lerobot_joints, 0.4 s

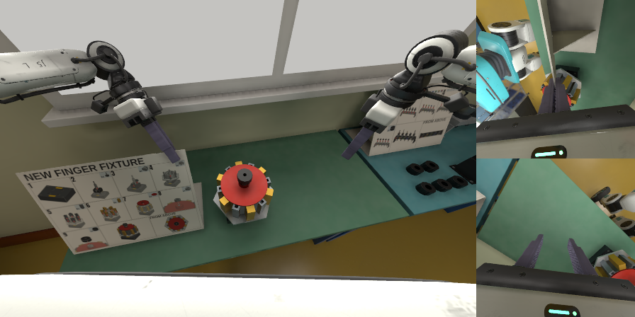R joints 103 60 -102 96 -84 88 -8, 475 -346 239, 1 0 -100, -68 73 0, 58. L joints 102 47 -110 85 -45 85 -42, 425 187 251, -38 -44 -81, 85 18 -50, 2. Torso joints 403. Base. Head 1 52. Camera 145 2 605, 62 1 -79, 2 -100 0
{"right_j1.pos": 103.3, "right_j2.pos": 60.3, "right_j3.pos": -102.4, "right_j4.pos": 96.0, "right_j5.pos": -83.8, "right_j6.pos": 88.4, "right_j7.pos": -8.0, "right_grip.pos": 46, "left_j1.pos": 102.4, "left_j2.pos": 47.0, "left_j3.pos": -109.9, "left_j4.pos": 84.8, "left_j5.pos": -45.1, "left_j6.pos": 85.4, "left_j7.pos": -41.7, "left_grip.pos": 2, "t1.pos": 403.5, "forward.pos": 0.0, "left.pos": 0.0, "turn_left.pos": 0.0, "pan.pos": 0.9, "tilt.pos": 51.9}

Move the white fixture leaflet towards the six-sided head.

{"right_j1.pos": 103.3, "right_j2.pos": 60.4, "right_j3.pos": -102.4, "right_j4.pos": 96.1, "right_j5.pos": -83.8, "right_j6.pos": 88.4, "right_j7.pos": -8.0, "right_grip.pos": 46, "left_j1.pos": 102.2, "left_j2.pos": 47.0, "left_j3.pos": -109.9, "left_j4.pos": 85.0, "left_j5.pos": -45.2, "left_j6.pos": 85.2, "left_j7.pos": -41.6, "left_grip.pos": 27, "t1.pos": 403.5, "forward.pos": 0.0, "left.pos": 0.0, "turn_left.pos": 0.0, "pan.pos": 0.9, "tilt.pos": 51.9}
